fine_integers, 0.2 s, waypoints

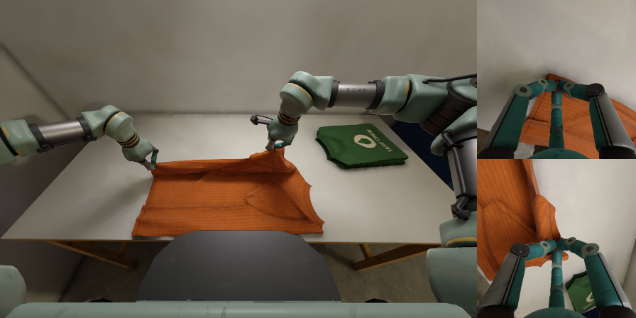R 538 -126 982, 27 8 -96, 75 -64 16, 2, tips 0 -9 144, 8 4 144, -8 6 144. L 532 359 881, 17 0 -99, 85 -50 15, 2, tips 0 10 143, 7 -3 143, -7 -4 143. Base. Head 0 48. Camera 105 1 1391, 67 0 -75, 0 -100 0
53819,-12616,98166,27758,13049,4292,220,0,-889,14388,800,370,14381,-784,554,14415,53183,35851,88095,26403,15282,2279,174,0,1044,14345,721,-293,14310,-736,-401,14313,0,0,0,8,8365

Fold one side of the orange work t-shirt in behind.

53717,-12589,98180,27770,13043,4245,1176,0,777,13385,-1468,-811,12681,1513,-859,12612,53067,35857,88116,26385,15288,2278,943,0,-549,13351,-1459,774,12713,1466,882,12615,3,-17,-1,-8,8359
